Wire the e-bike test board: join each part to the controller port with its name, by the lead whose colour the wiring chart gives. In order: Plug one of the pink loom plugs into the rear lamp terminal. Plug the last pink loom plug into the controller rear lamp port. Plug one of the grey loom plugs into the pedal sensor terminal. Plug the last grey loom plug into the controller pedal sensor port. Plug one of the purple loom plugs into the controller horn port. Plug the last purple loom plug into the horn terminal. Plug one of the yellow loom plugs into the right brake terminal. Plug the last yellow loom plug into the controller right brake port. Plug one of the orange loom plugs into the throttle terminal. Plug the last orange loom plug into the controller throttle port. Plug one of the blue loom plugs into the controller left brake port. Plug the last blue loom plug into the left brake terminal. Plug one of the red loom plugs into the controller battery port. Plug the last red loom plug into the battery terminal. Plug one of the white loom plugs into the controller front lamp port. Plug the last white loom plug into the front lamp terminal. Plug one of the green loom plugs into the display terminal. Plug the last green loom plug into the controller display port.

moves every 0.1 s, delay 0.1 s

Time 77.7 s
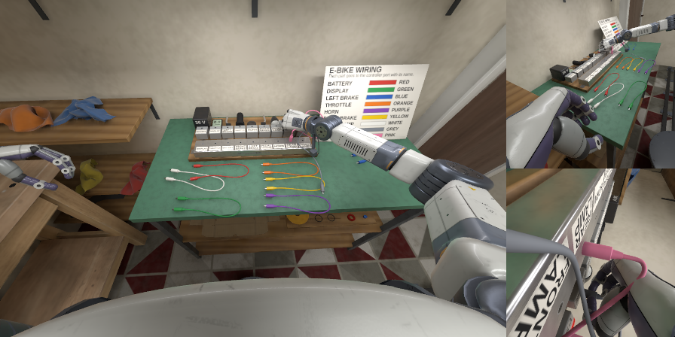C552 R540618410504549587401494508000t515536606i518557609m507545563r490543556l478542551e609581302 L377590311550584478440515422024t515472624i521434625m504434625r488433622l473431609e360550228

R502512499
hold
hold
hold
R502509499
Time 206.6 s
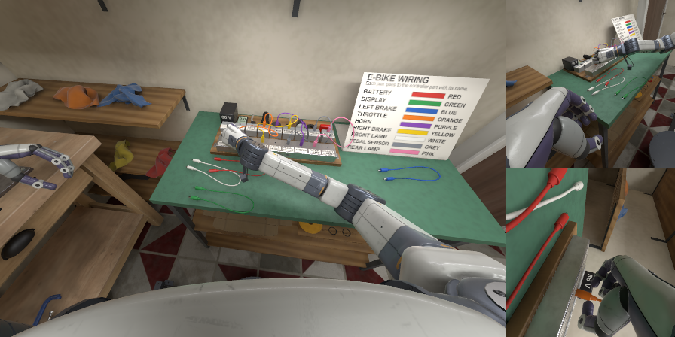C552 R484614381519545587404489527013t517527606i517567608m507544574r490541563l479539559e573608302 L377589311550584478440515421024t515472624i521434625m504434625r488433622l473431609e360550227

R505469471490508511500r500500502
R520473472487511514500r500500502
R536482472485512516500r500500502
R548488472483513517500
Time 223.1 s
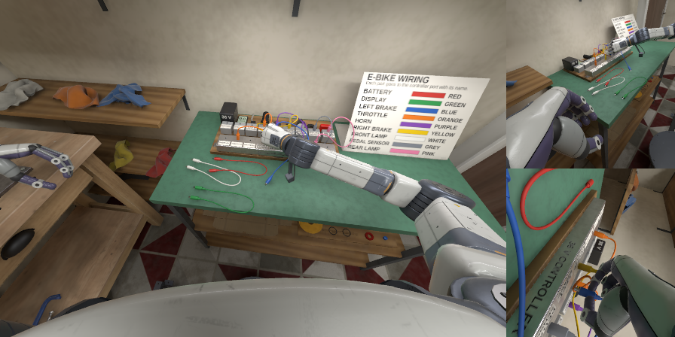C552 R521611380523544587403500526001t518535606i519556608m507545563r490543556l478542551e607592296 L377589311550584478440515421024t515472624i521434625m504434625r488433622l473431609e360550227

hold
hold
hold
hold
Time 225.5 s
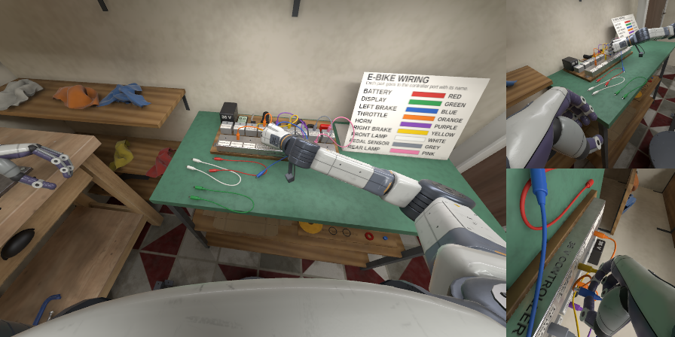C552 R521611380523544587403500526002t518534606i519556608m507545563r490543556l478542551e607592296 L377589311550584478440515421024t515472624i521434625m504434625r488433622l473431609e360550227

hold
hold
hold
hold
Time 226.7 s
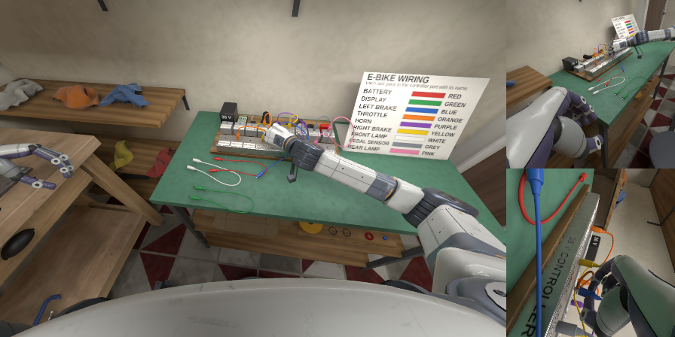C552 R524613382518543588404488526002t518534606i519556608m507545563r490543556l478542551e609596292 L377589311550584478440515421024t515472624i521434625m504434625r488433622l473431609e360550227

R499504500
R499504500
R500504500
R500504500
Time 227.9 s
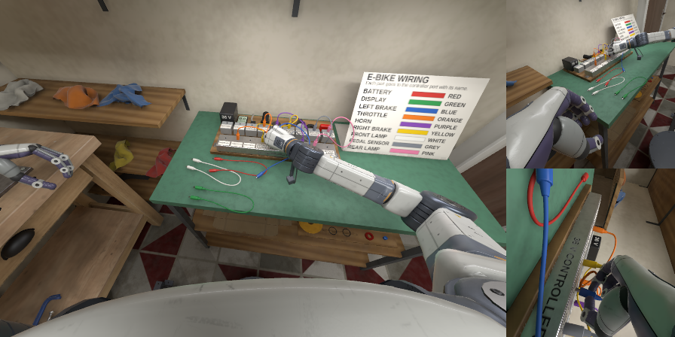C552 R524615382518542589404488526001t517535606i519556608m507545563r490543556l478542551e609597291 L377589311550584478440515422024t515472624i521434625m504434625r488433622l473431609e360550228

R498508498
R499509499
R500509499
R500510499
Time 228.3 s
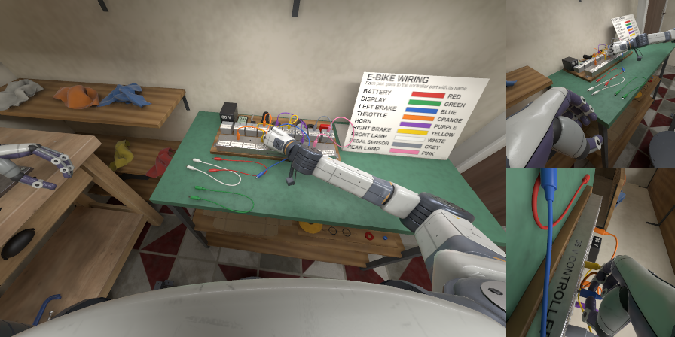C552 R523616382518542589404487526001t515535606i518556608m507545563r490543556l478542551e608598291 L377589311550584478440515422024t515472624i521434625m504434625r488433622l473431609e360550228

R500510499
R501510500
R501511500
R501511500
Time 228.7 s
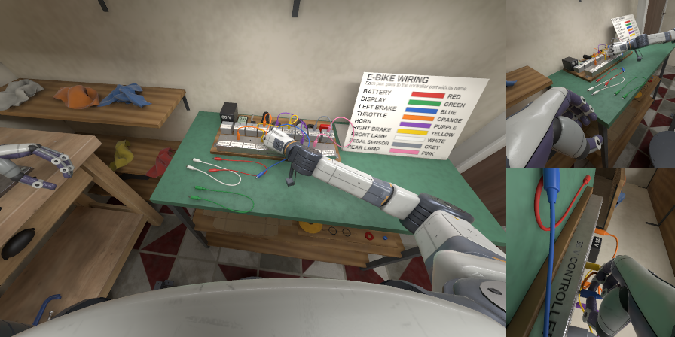C552 R523616382518542589404487525000t515535606i518556608m507545563r490543556l478542551e608599290 L377589311550584478440515422024t515472624i521434625m504434625r488433622l473431609e360550228

R501511500
R501509501
R501509500
R501510500
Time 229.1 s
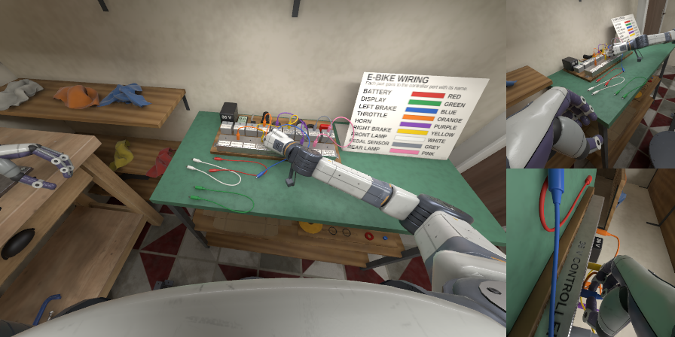C552 R523617382518542589404487526000t515535606i518556608m507545563r490543556l478542551e608599290 L377589311550584478440515422024t515472624i521434625m504434625r488433622l473431609e360550228

R501511501
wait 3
R501509500
R501506500
R501504500
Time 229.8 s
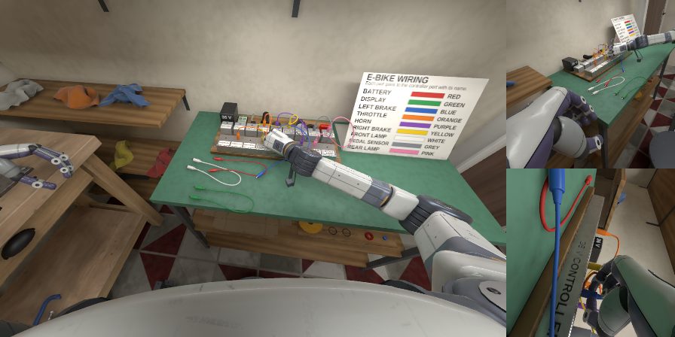C552 R523617382518542589404487526000t514535606i518556608m507545563r490543556l478542551e608599290 L377589311550584478440515422024t515472624i521434625m504434625r488433622l473431609e360550228

R501501500
R501499500
R501497500
Rt505521487i505480486
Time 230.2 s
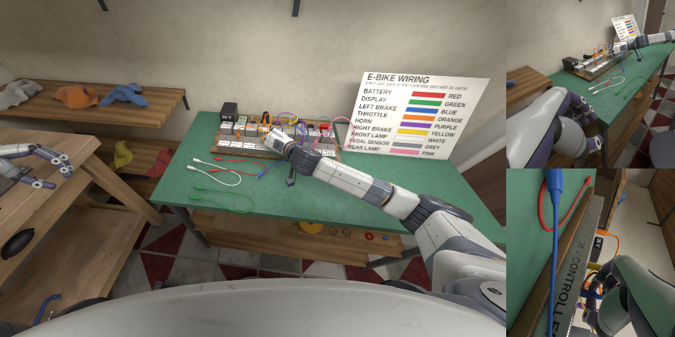C552 R523617381518543588404488526000t516535606i518556608m507545563r490543556l478542551e608598290 L377589311550584478440515421024t515472624i521434625m504434625r488433622l473431609e360550227

Rt504519488i504481487
R501498500
Rt504521487i505480486
hold
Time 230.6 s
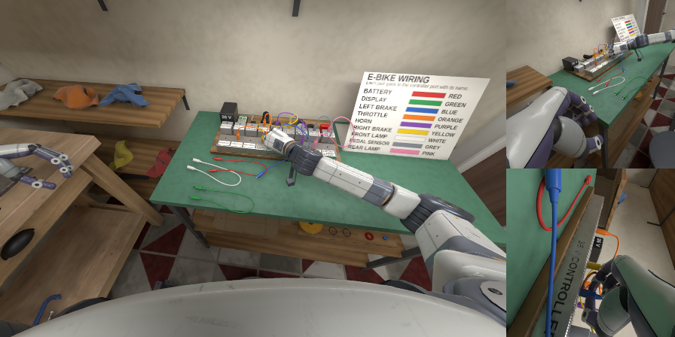C552 R523617381518543588404488526001t517535606i519556608m507545563r490543556l478542551e608598290 L377589311550584478440515421024t515472624i521434625m504434625r488433622l473431609e360550227

Rt503519489i504482488m500500501l500500501
Rt502509495i502493494m500499505r500498503l501498502
Rt501497499i500506499m500498508r500499505l501498505
Rt501493501i499510500m499500506r500499506l501498507
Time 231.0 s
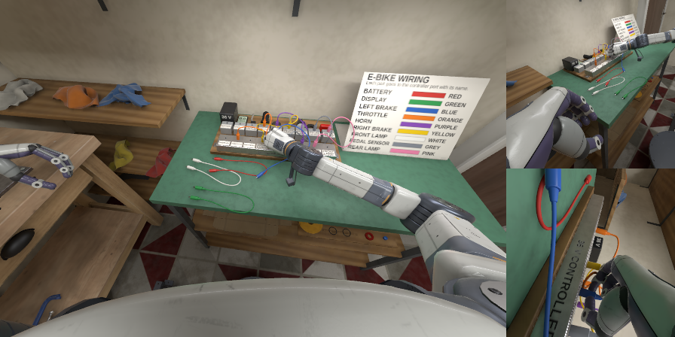C552 R524616381518543589404488526001t517535606i519557608m507544566r490541558l478540552e608598290 L377589311550584478440515421024t515472624i521434625m504434625r488433622l473431609e360550227

Rt500491502i498511500m499500506r500499504l500499506
Rt500494501i499507500m500500504r500500502
Rt499498499i499502500r500500502
Rt500500499r500500502
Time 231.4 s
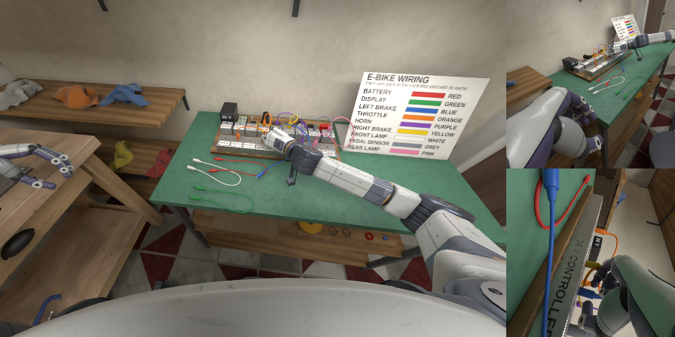C552 R524616381518543589404488526014t518527607i518567607m506544573r490541563l478539559e608598290 L377589311550584478440515422024t515472624i521434625m504434625r488433622l473431609e360550227

R499499495r500500502
R497495485499501501500
R494484475497503502500r500499501
R493471470493508504500i500499500
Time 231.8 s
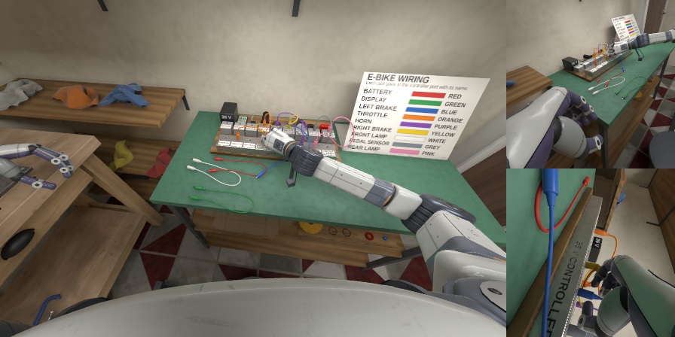C552 R523615378519544588405487527014t518527606i517567608m507544574r490541565l478539559e609598289 L377589311550584478440515421024t515472624i521434625m504434625r488433622l473431609e360550227

R493466469489513507500
R493471470485517510500
R493481471482519513500
R494488473482520514500
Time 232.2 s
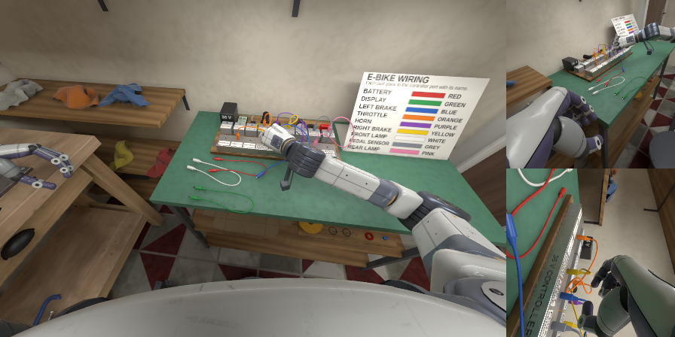C552 R521604366528559576412483545013t518527606i517566608m507544574r490540566l478539559e604599294 L377589311550584478440515422024t515472624i521434625m504434625r488433622l473431609e360550227

R494493476481519515500e473509513
R494497480481518516500e475508510
R494500485481516517500
R494503488480513519500
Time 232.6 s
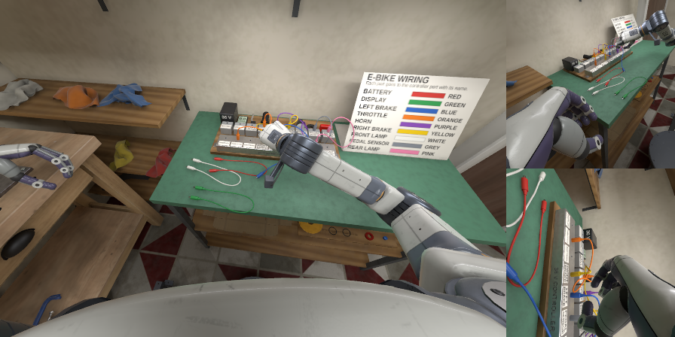C552 R519603356529581552430481569013t518527606i517566608m507544574r490540566l478539559e594603297 L377589311550584478440515422024t515472624i521434625m504434625r488433622l473431609e360550227

R494506492479510520500
R494508495479507520500
R494510497478503520500
R494513498478499519500
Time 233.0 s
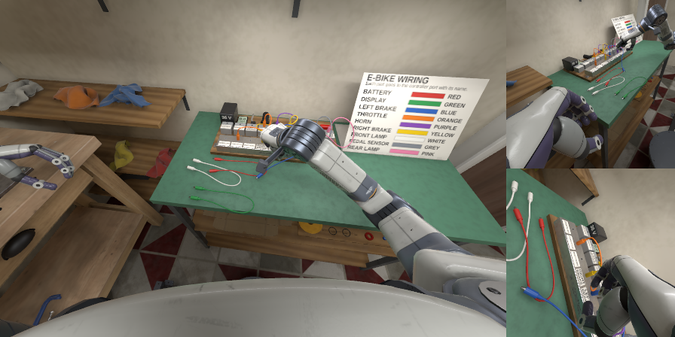C552 R516606352510596524444486581013t518527606i517566608m507544574r490540566l478539559e590608296 L377589311550584478440515422024t515472624i521434625m504434625r488433622l473431609e360550227

R494519498478496518500
R494526498480495516500
R495530498483495512500
R497531499488496508500
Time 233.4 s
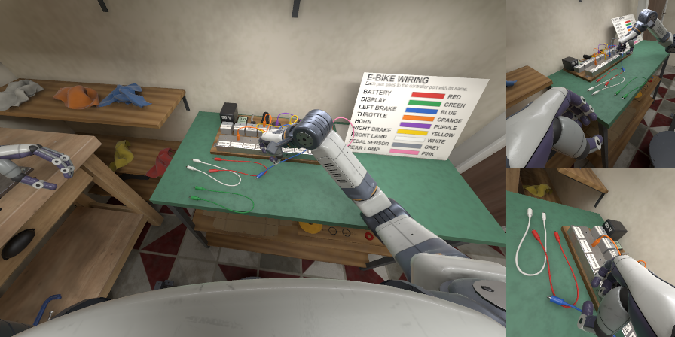C552 R513614350487599495442496581013t518527606i517566608m507544574r490540566l478539559e590612291 L377589311550584478440515421024t515472624i521434625m504434625r488433622l473431609e360550227

R498524499493498505500
R499514500
R500504500
hold
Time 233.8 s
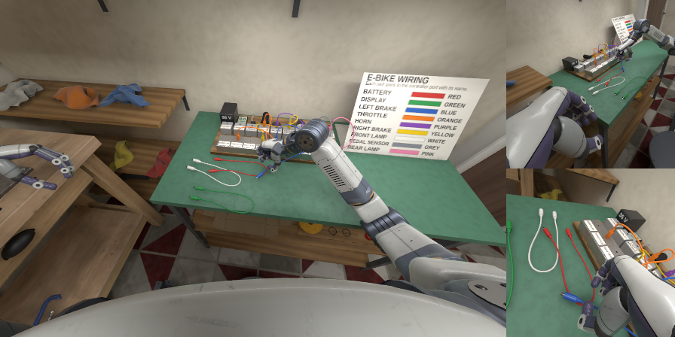C552 R512622349482597486440500580013t518527606i517566608m507544574r490540566l478539559e590614288 L377589311550584478440515421024t515472624i521434625m504434625r488433622l473431609e360550227

hold
R496505497
R492510494500500499500
R490517492
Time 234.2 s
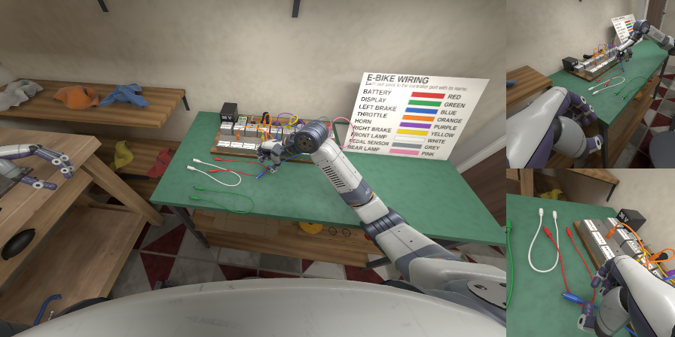C552 R510624348482597486440500580013t518527606i517566608m507544574r490540566l478539559e589615287 L377589311550584478440515421024t515472624i521434625m504434625r488433622l473431609e360550227

R492521494
R496523497500499500500
R498521499
R500516500
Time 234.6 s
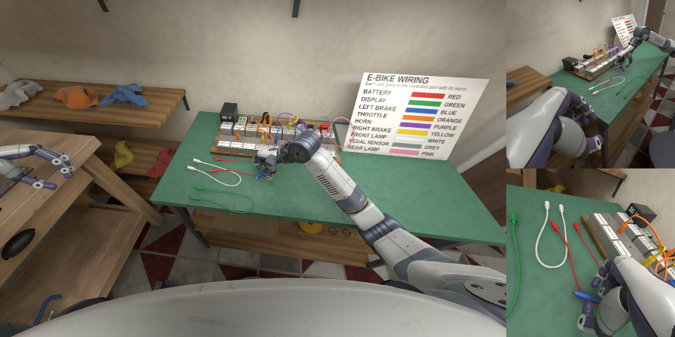C552 R508632347483597486439500579013t518527606i517566608m507544574r490540566l478539559e589617284 L377589311550584478440515421024t515472624i521434625m504434625r488433622l473431609e360550227

R500511500
R500506500
hold
hold
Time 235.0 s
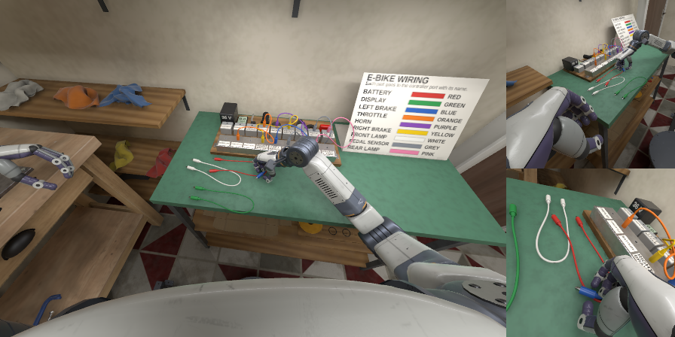C552 R508635347483598486439500579013t518527606i517566608m507544574r490540566l478539559e589618283 L377589311550584478440515421024t515472624i521434625m504434625r488433622l473431609e360550227

hold
Rt500505500i501495500
hold
Ri501495500
Rt500502500i500495500
Ri500495500
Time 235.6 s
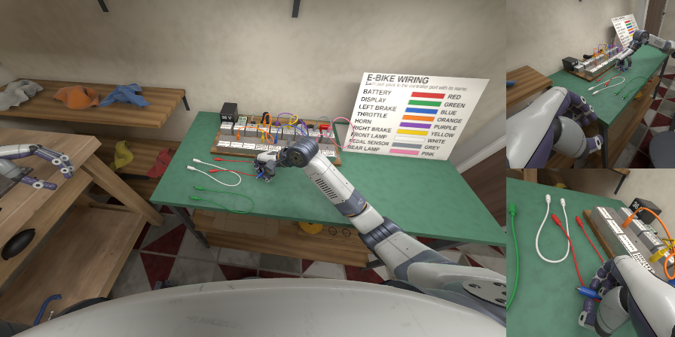C552 R508635347483598486439500579006t518532606i518561608m507544574r490540566l478539559e589618283 L377589311550584478440515422024t515472624i521434625m504434625r488433622l473431609e360550227

Rt500502500i500495500
Rt500503500
Rt500506497i501494496m500500499r500500499
Rt502513492i503488491m500500497r500500497l501501498
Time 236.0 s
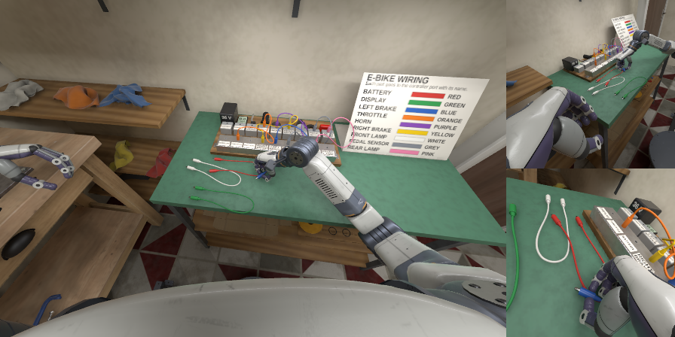C552 R508635347483598486439500579002t517533607i518557609m507543574r490540566l478539559e589618283 L377589311550584478440515422024t515472624i521434625m504434625r488433622l473431609e360550227

Rt502518488i504483487
Rt503517490i504483489m500500497r500500497l501501497
Rt502518490i504482488m500500497r500500497
Rm500500497l500500498
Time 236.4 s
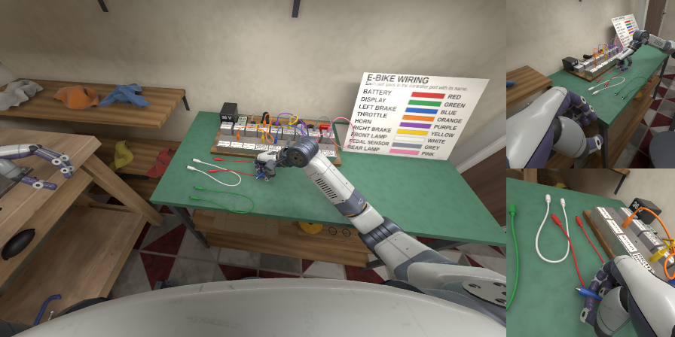C552 R508635347483598486439500579000t518535605i519557608m507544570r490540562l479540556e589618283 L377589311550584478440515421024t515472624i521434625m504434625r488433622l473431609e360550227

Rm500500497r500500497l500500498
hold
R500499500m500500497r500501497l500501498
R500491500
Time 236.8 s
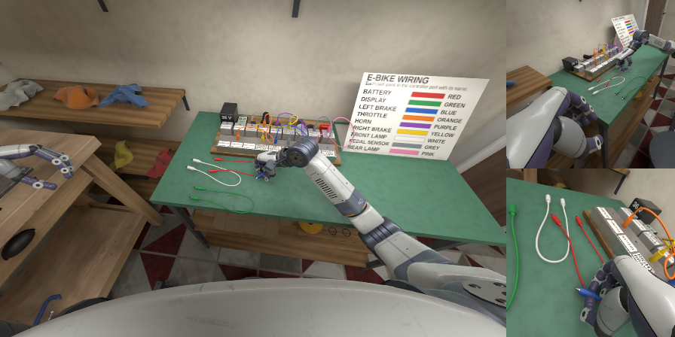C552 R508635347483598486439500579000t518535606i519556608m507544566r490540559l478540554e589618283 L377589311550584478440515421024t515472624i521434625m504434625r488433622l473431609e360550227

R500481500m500500497r500501498l500501498
R498467502503499498500
R496456504506497496500
R491444509511494492500m500501499r500501499l500501499
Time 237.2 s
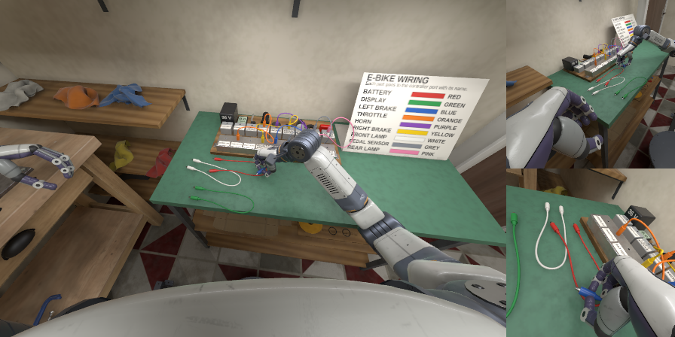C552 R508624347485598490438499578000t518535606i519556608m507544563r490541557l478541552e588615288 L377589311550584478440515422024t515472624i521434625m504434625r488433622l473431609e360550227

R487438514515492489500
R482440519519490487500
R480447524521488486500r500502499
R482460531522488485500
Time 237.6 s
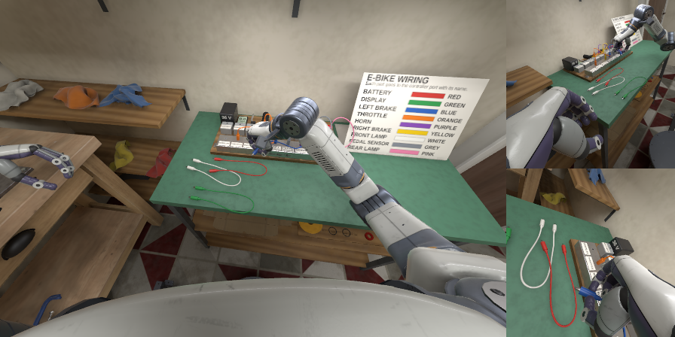C552 R502601355501599512428492569000t518535606i519556608m507545563r490542556l478542551e581602305 L377589311550584478440515422024t515472624i521434625m504434625r488433622l473431609e360550227

R486471538522488485500
R492481544522489485500
R495488548523488485500
R498493552523488485500
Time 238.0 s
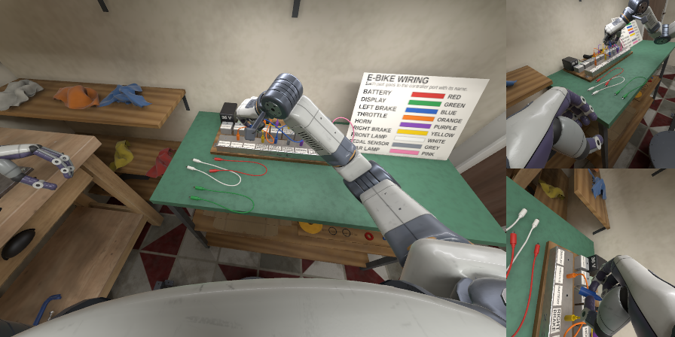C552 R499592372516589542416490554000t518535606i519556608m507545563r490543555l478542551e577592313 L377589311550584478440515422024t515472624i521434625m504434625r488433622l473431609e360550227

R500498554523488486500
R502502556523488486500
R503507556522488486500
R503516554521489486500
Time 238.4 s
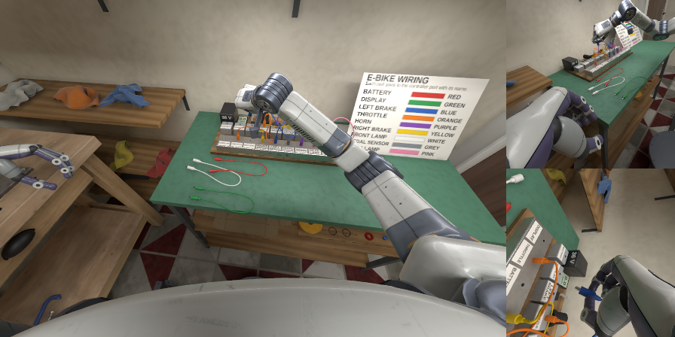C552 R499591395523569569407494537000t518535606i519556608m507545563r490543555l478542551e576587315 L377589311550584478440515422024t515472624i521434625m504434625r488433622l473431609e360550227

R502525547519490488500
R502538533514493491500
R501546519509495495500
R500545507
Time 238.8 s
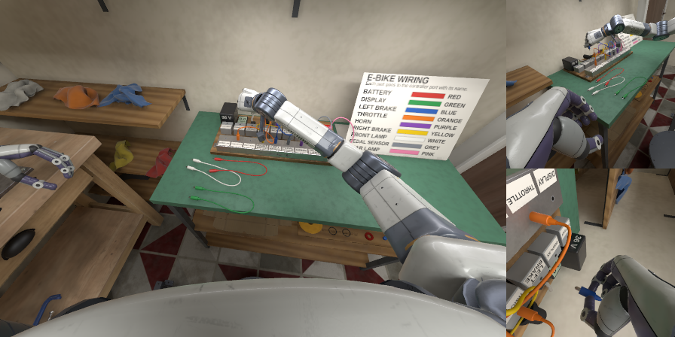C552 R500603409524551583404500527000t518535606i519556608m507545563r490543555l478542551e575590314 L377589311550584478440515422024t515472624i521434625m504434625r488433622l473431609e360550227

R500536502502499500500
R500521500
hold
hold
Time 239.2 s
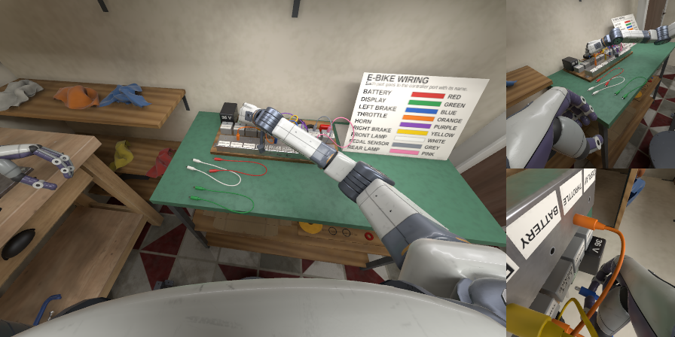C552 R499612410523550584404500526000t518535606i519556608m507545563r490543555l478542551e574595312 L377589311550584478440515422024t515472624i521434625m504434625r488433622l473431609e360550227

hold
R502504502501500502500
R503507504501500504500
R503508504501500504500
R501505502
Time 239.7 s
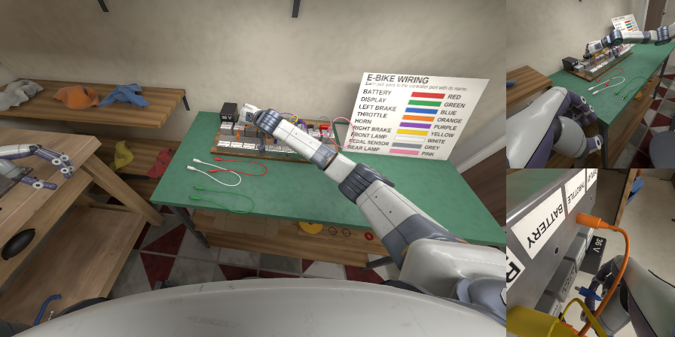C552 R500614411521550584404497526000t518535606i519556608m507545563r490543555l478542551e574596311 L377589311550584478440515421024t515472624i521434625m504434625r488433622l473431609e360550227

R500504500
R499503500
R500504500
R500504500
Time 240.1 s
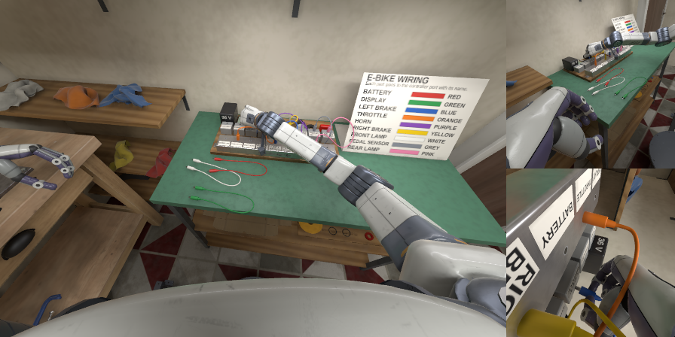C552 R500615411521550584404495526000t518535606i519556608m507545563r490543555l478542551e574597311 L377589311550584478440515421024t515472624i521434625m504434625r488433622l473431609e360550228

hold
hold
R500503499i504481487
R500506499
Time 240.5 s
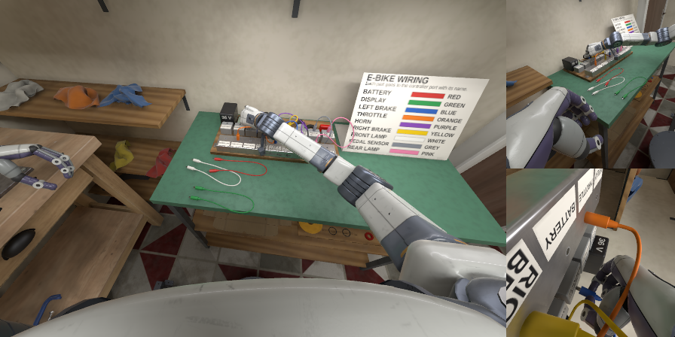C552 R500615411521549584404495526000t518535606i519556608m507545563r490543555l478542551e574597310 L377589311550584478440515422024t515472624i521434625m504434625r488433622l473431609e360550228

R499508498
R499509497
R498510496
R499511496
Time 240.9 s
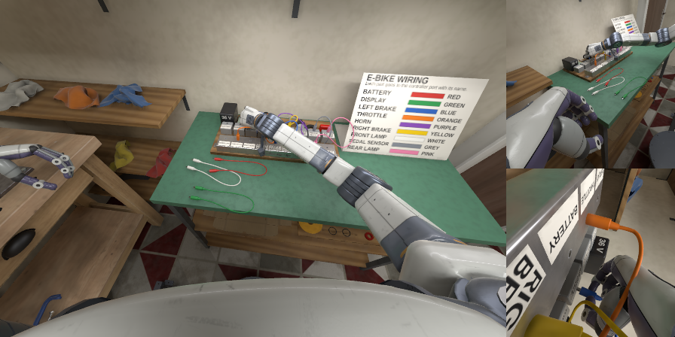C552 R500616411520549585404495526000t516535606i519556608m507545563r490543555l478542551e574598310 L377589311550584478440515422024t515472624i521434625m504434625r488433622l473431609e360550228

R499511497
R500511498
R501512498t505518489i504480485
hold
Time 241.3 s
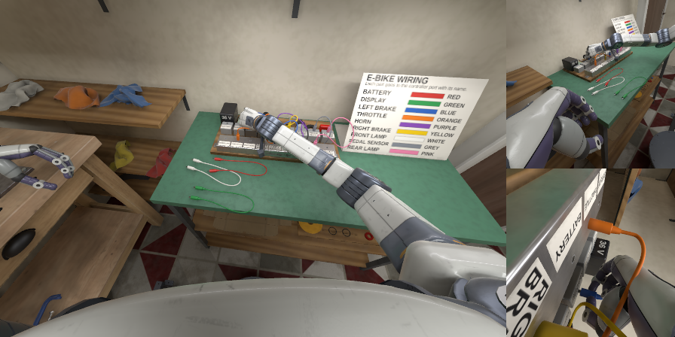C552 R499617410520549585404495526000t515535606i519557608m507545563r490543555l478542551e574599310 L377589311550584478440515422024t515472624i521434625m504434625r488433622l473431609e360550228

R501512499
R501513499
hold
R501510499
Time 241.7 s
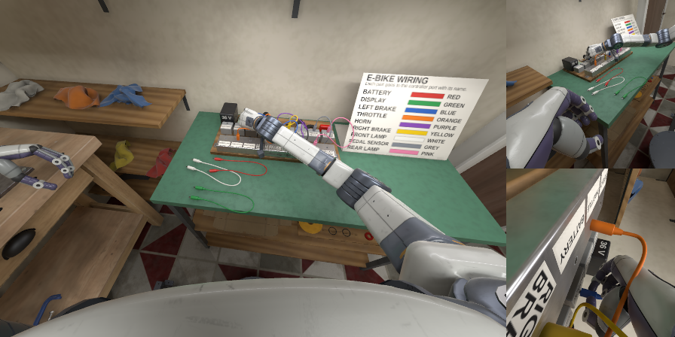C552 R499618410520549585404495526000t516535606i519557608m507545563r490543555l478542551e574599309 L377589311550584478440515422024t515472624i521434625m504434625r488433622l473431609e360550228

R501511499
R502512499
R502513500
hold
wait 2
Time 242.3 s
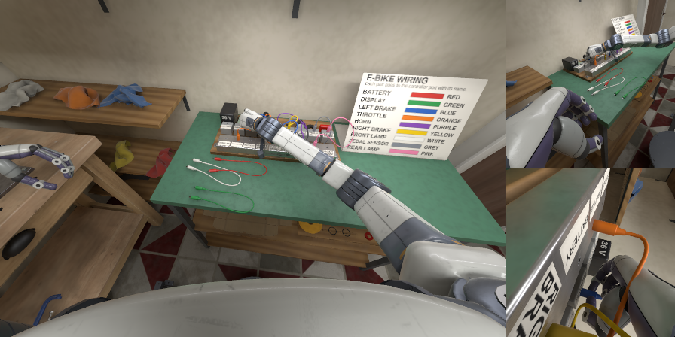C552 R499618410520549585404494526000t515535606i519557608m507545563r490543555l478542551e574599310 L377589311550584478440515422024t515472624i521434625m504434625r488433622l473431609e360550228

R501511500t506518490
R501508500
R501506500
R502504500
R502502499
R501500499
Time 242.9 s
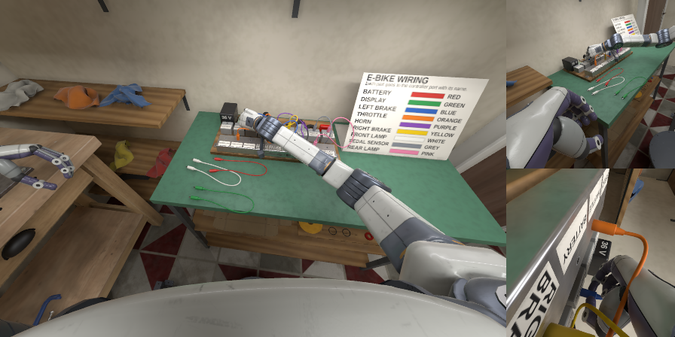C552 R499618410520549585404495526000t516535606i519557608m507545563r490543555l478542551e574599309 L377589311550584478440515421024t515472624i521434625m504434625r488433622l473431609e360550228

R501498499
R501497499
R501497499
R501497499
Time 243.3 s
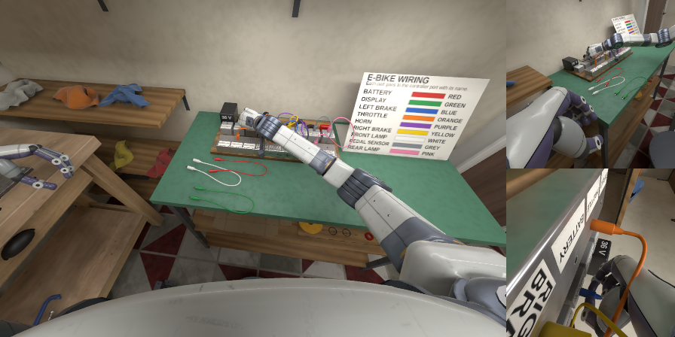C552 R499617409521550584404495526001t518535606i519556608m507545563r490543555l478542551e574599309 L377589311550584478440515421024t515472624i521434625m504434625r488433622l473431609e360550227

hold
hold
R500500499
hold
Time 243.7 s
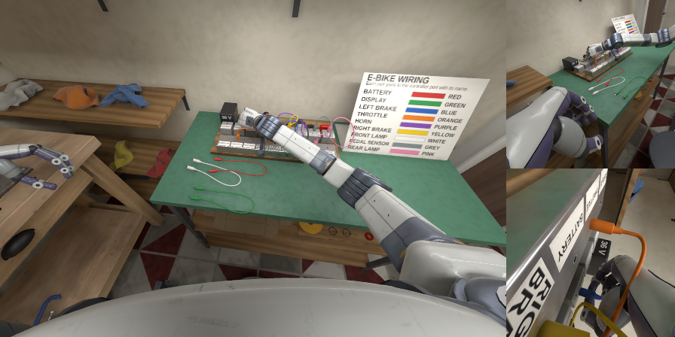C552 R499617409521549584404496526001t518535606i519556608m507545563r490543555l478542551e574599309 L377589311550584478440515421024t515472624i521434625m504434625r488433622l473431609e360550227

hold
hold
R500500500
hold
hold
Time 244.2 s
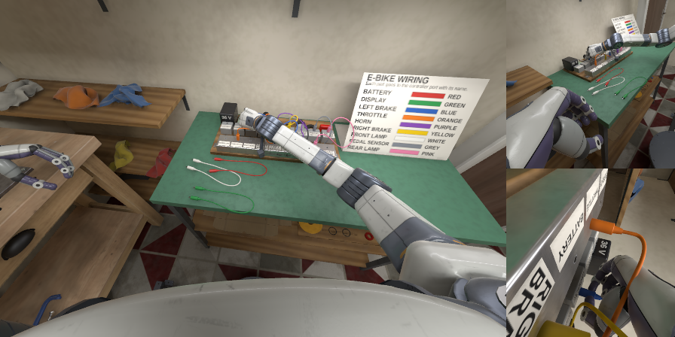C552 R499617410521550584404496526001t518535606i519556608m507545563r490543555l478542551e574599309 L377589311550584478440515421024t515472624i521434625m504434625r488433622l473431609e360550227

hold
Rt503513493i503485490
Rt501504498i501495497
Rt500499500i500501500
Rt500496501i500504500
Rt500494501i499506500m500500501
Rt500491501i499510499m500499505r500499502l500500503
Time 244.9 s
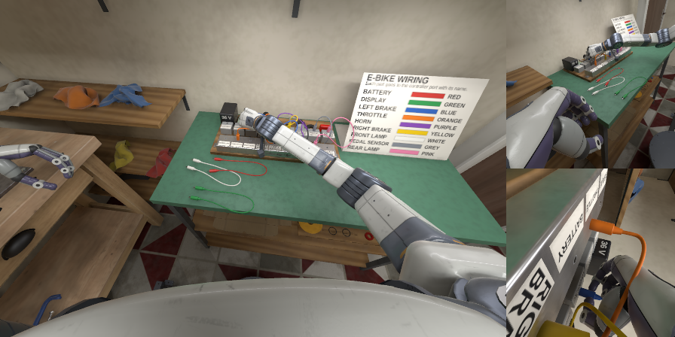C552 R499617410521550584404496526007t518531607i518560608m507545563r490543555l478542551e574599310 L377589311550584478440515422024t515472624i521434625m504434625r488433622l473431609e360550227

Rt500496500i499507500m500499506r500498506l501498505
Ri499503500m500500506r500498504l501497506
R500498497m500500506r500498506l500499503
R498494489500500501500m499500505r500499505l500500502
